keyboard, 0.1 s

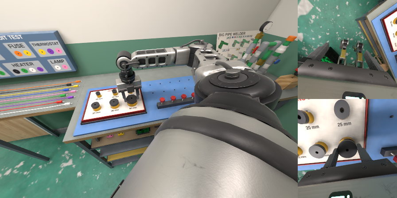R -95 384 380, 0 100 0, 95 0 32, 57. L -338 155 2, 0 100 0, 60 0 80, 110. Base. Head -53 46. Camera 1212, 0 72 70, 100 0 0

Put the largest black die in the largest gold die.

R> f2 w1 x10
